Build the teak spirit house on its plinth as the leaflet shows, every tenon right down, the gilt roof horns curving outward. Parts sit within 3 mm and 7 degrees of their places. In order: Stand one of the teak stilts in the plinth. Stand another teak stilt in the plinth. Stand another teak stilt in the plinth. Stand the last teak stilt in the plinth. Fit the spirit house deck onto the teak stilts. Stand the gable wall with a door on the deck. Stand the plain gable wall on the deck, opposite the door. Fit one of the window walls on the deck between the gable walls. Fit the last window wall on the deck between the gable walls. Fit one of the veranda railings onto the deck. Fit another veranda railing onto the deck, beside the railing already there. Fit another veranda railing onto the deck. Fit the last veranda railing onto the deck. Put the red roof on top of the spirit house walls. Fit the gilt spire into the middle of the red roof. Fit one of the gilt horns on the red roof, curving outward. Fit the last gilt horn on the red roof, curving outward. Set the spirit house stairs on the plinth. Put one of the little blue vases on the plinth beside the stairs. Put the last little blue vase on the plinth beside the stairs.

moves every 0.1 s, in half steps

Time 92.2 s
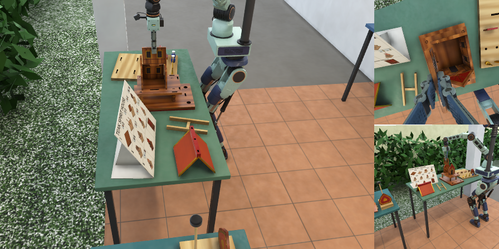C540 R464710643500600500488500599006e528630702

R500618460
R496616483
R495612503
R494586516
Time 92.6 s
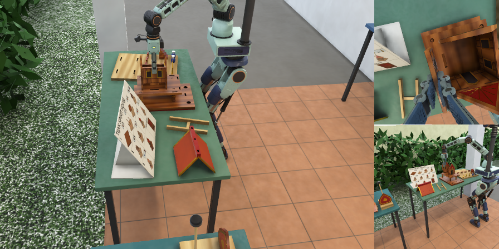C540 R464733637500600500488500599006e525639695

R494558522
R498530517
hold
hold
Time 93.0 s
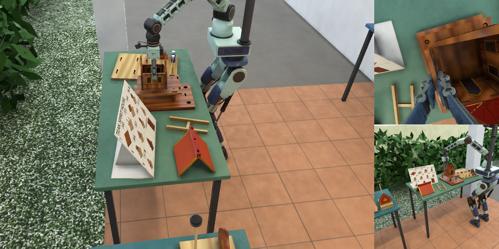C540 R463744641500600499488501599006e524639695

hold
R499500502
hold
R499500502
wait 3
R499502504
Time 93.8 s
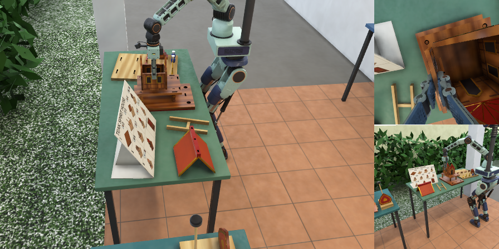C540 R463744641500600500488500599006e524639695

R499504507
R499502510
R501500511
R499500513
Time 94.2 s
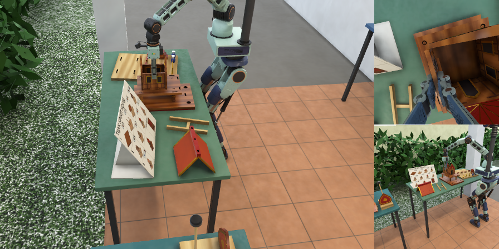C540 R463744643500600499488500599006e524639696

R498500511
R499502510
R500506506
R499510502
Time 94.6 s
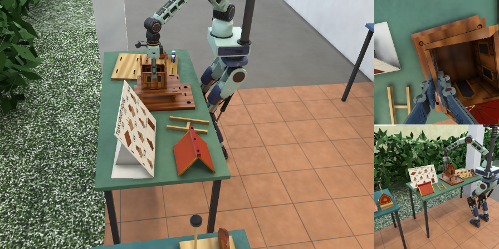C540 R463745645499600499488501599006e524638697

R500512500
R500512500e504506493
R500510500
R500510500
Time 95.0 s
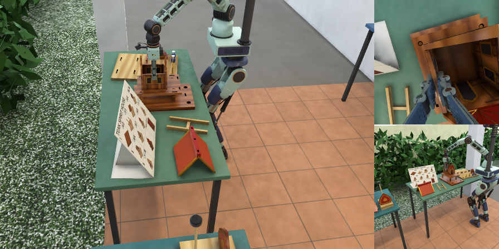C540 R463748645500600500488500599006e524639695

R500510500
R498508499
R498506499
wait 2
R498500499
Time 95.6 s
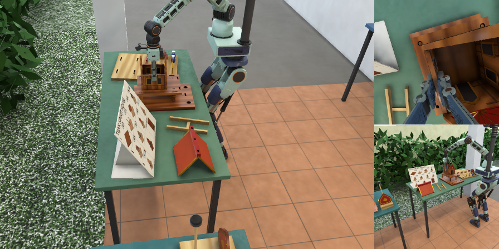C540 R463749645500600500488500599006e524640695

hold
hold
hold
R500502500500500500519
hold
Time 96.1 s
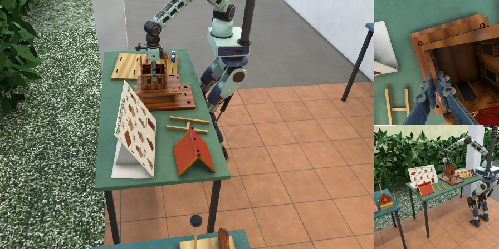C540 R462749645500600500488500599008e524640695

hold
hold
R500498500
R500488500
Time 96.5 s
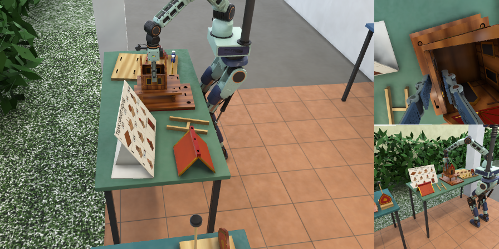C540 R462749645500600500488500599026e524640695

R500476500
R499450502
R498428509500496500500
R487424542500484500500
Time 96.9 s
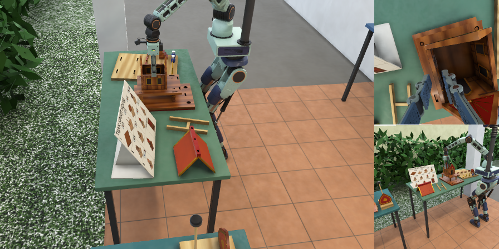C540 R462738646500600500486500599026e525635698

R474434578500472500500
R466460606498458499500
R463488614501446498500
R462510619501440498500
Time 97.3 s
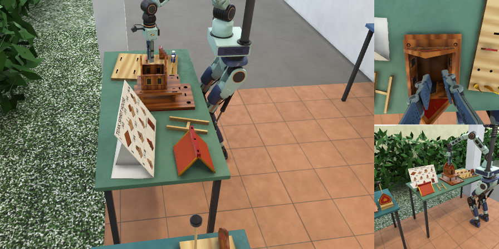C540 R455729667500600499457500590026e524626712

R462524619501438498500
R463538617501438498500
R464548610500440500500e468500539
R465558603502440501500
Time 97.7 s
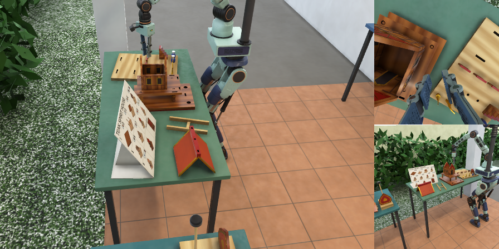C540 R447737692500600499421501562026e517623723

R468570600502438501500
R473582588502438501500
R475592580500440500500
R481598561500450500500
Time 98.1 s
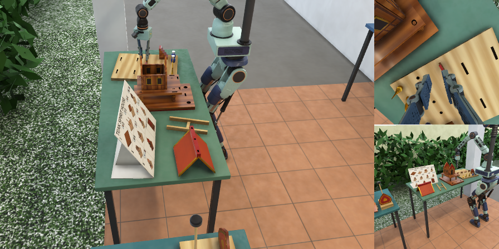C540 R441755712500600500402500520026e506629731

R484602545502462501500
R492584525502476501500
R496562510
R499530502500498503500
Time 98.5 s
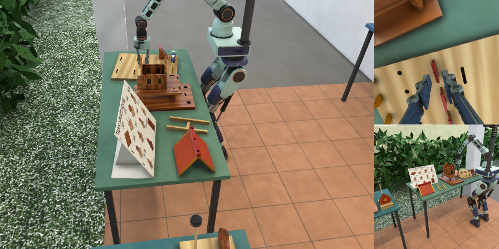C540 R438772719500600500400500500026e496638733

hold
hold
hold
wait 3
R501500498
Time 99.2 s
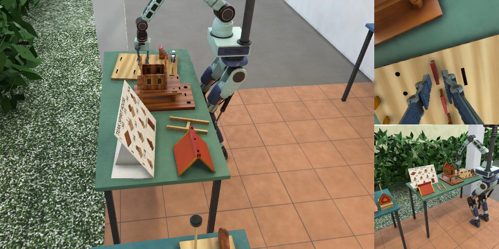C540 R438774719499600501400499500026e495638733

hold
hold
hold
R501512498498500499500
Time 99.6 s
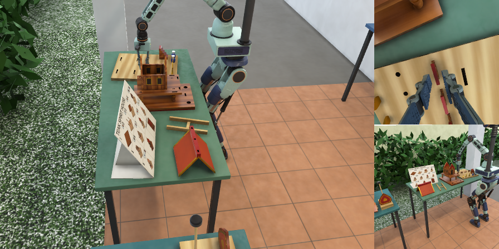C540 R439774718499600500400499500026e495638733

R503526497
R501534498
R500538500
R500536500
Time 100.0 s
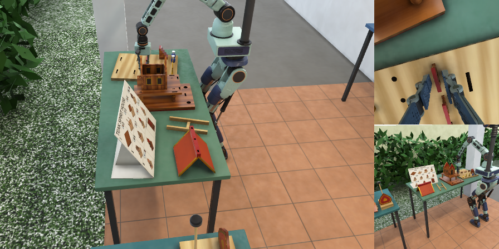C540 R439782718500600500400500500026e492643732

R500528500
R502516501
hold
R500500500
hold
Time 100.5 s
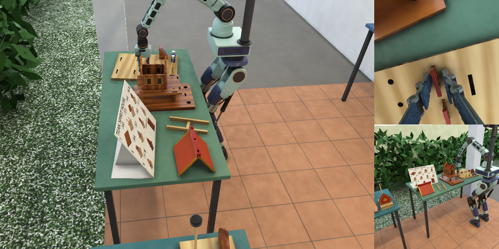C540 R439785718500600500400500500026e491645732

R500500500500500500474
R500500500
hold
hold
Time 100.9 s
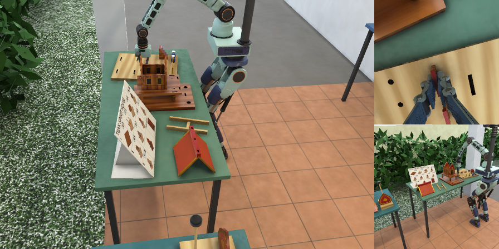C540 R439785718500600500400500500006e491645732

hold
hold
R500498500
R500488500
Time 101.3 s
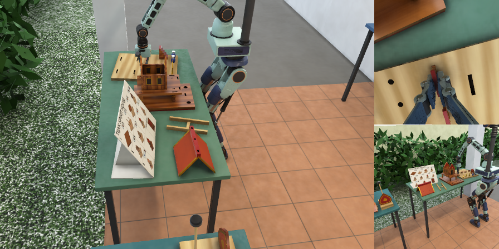C540 R439785718500600500400500500006e491645732

R500474500
R503458497
R509442492
R527422481500498500500e551444494
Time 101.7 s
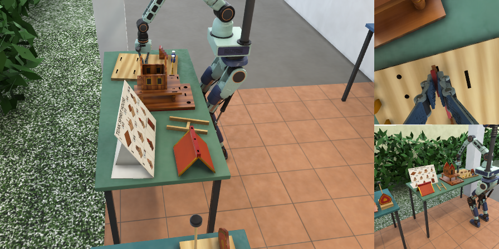C540 R440776717499600500400499500006e495639733

R548408467500496500500
R566408452500494500500
R580418443501494498500
R587430438500494497500
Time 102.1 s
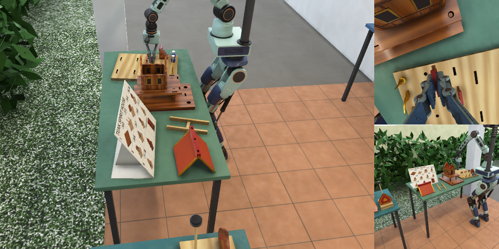C540 R456755706498600500400498496006e512624731

R592438435500494497500
R595450432500494497500
R598460429501494498500
R600474428501494498500
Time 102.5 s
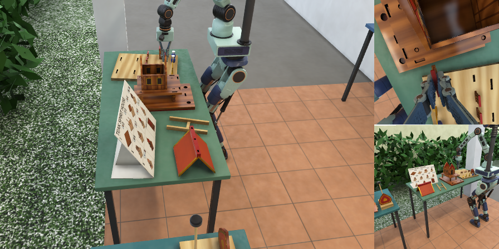C540 R477744691498600500400498491006e528615730

R599494430500494497500
R585530439500494497500
R564562455
R535568475
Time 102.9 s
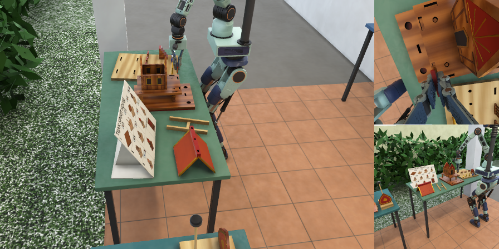C540 R494753679500600501401500488006e533616723

R509554492
R499530502
R499510502
hold
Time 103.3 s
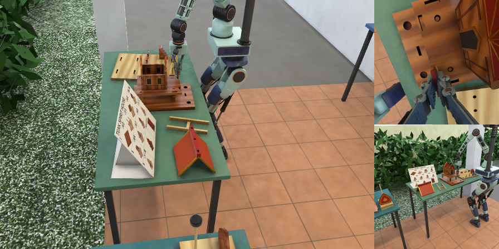C540 R494758679500600500401500488006e529619720

hold
hold
R499504502
R497508500497498500500
R498512499
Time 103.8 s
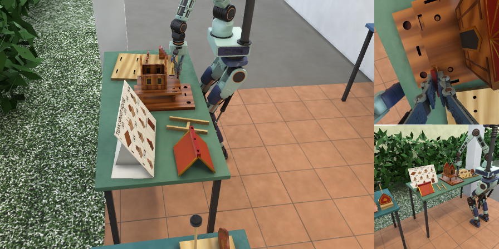C540 R494759679500600499401500487006e529619720

R500512500
R500512500
R500510500
R500510500
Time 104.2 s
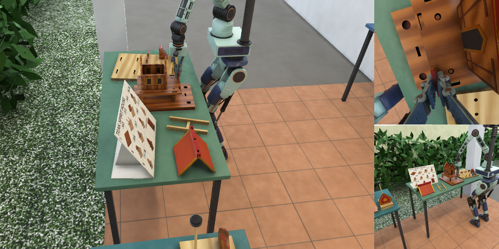C540 R494762679500600499401500487006e527620718

R500510500
R500512500
R500512500
hold
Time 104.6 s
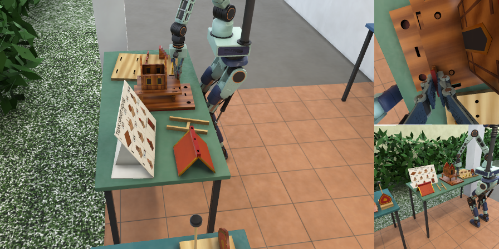C540 R494764679500600499401500487006e526621717

hold
hold
R500500500500500500500
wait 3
R500500500500500500520
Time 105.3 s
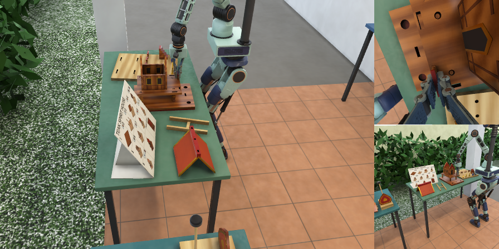C540 R494764679500600499401500487006e527621717

hold
hold
hold
hold
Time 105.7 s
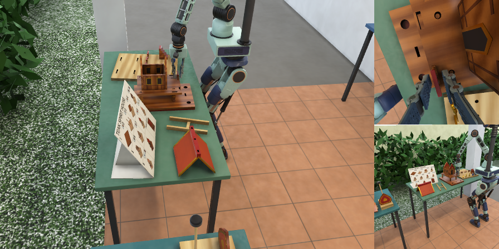C540 R494764679500600499401500487026e527621717

hold
R500498500
R500488500
R500474500
R500450500
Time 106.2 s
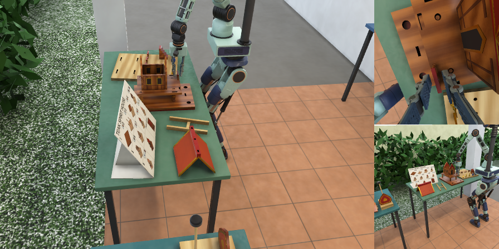C540 R494759679500600499401499487026e528620719

R495430503
R481418521
R463426542500502500500
R440462565501504498500
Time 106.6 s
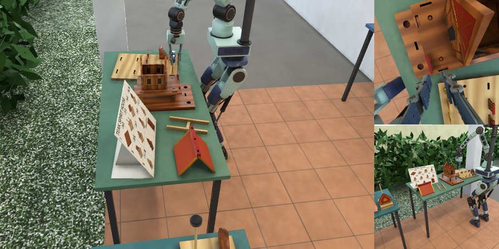C540 R490744683499600499401499488026e534613729

R423498581501506498500
R419524586500506500500
R422532586500506500500
R426538584500506500500
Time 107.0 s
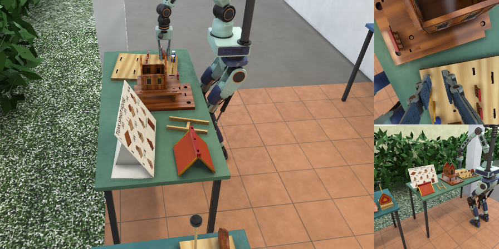C540 R473747702500600499400500492026e526615734

R426544581502506501500
R424548580
R427550580502504501500
R428552578502506501500
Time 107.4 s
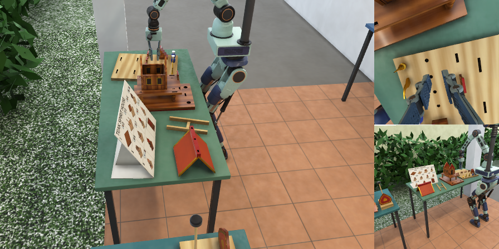C540 R454759722500600499400500496026e512622738

R430556577500506503500
R435556571500504503500e440546519
R446552562502504501500
R459544544
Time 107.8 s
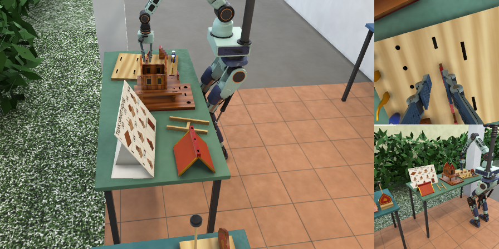C540 R441771737500600500400500500026e498632743

R475530526
R489514512
hold
hold
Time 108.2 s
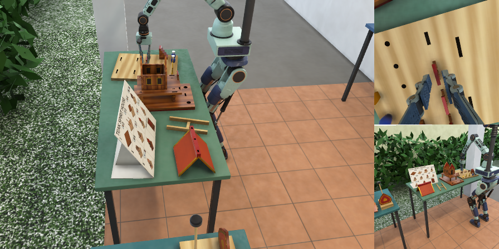C540 R439774739500600500400500500026e494636745

hold
R500512500
R500526500
R499536502
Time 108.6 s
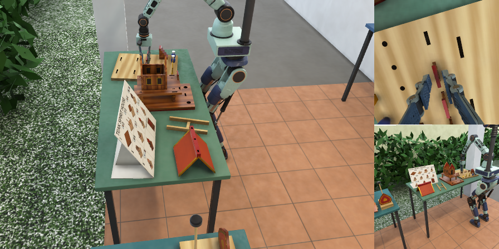C540 R439778739500600500400500500026e493638744

R499538502
R500536500499500502500
R498530499
R500516500
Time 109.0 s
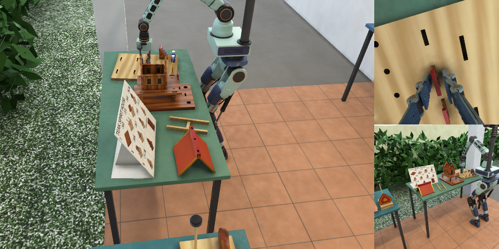C540 R439785739499600500400499500026e489642745

R500504500
hold
hold
R500500500500500500474
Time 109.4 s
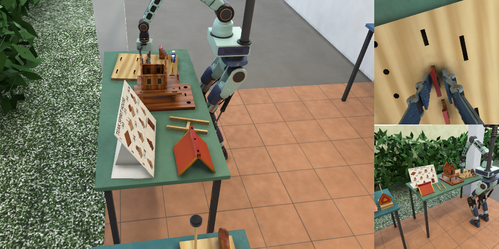C540 R439785739499600500400499500026e489643745

hold
hold
hold
hold
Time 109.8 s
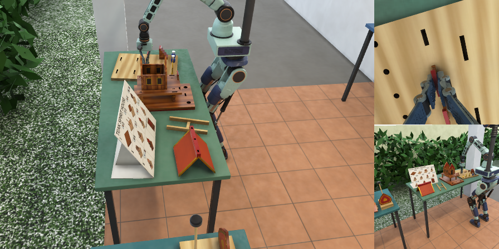C540 R439785739499600500400499500006e489643745

hold
R500498500
R500488500
R500476500
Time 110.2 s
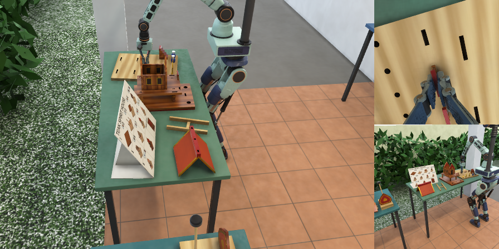C540 R439783739499600500400499500006e490642745

R500460497
R501444496500496500500
R511420488501482498500
R520400477501468498500
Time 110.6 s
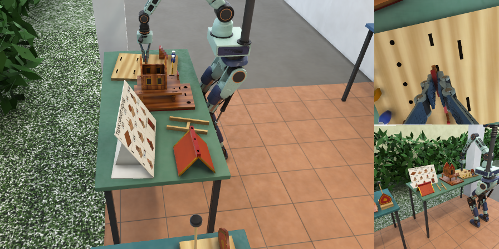C540 R440768737498600500400498490006e496634745

R530400465500454497500
R540406458500444497500
R546416450498440499500
R552424441498438499500e564456497
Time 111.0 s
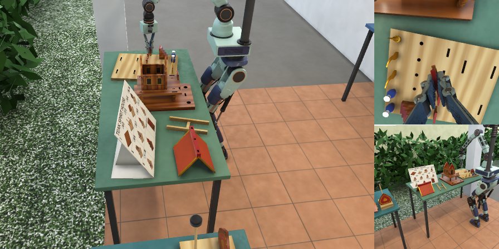C540 R450748727499600499413499450006e511621747

R556436437500440497500
R559446432501440498500
R563458428501442498500
R569468422500440497500
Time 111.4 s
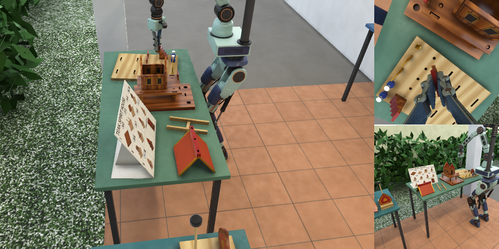C540 R463737712499600500445500417006e523614745

R569482422498440499500
R569498422498442499500
R567520423498442499500
R562546429500442497500
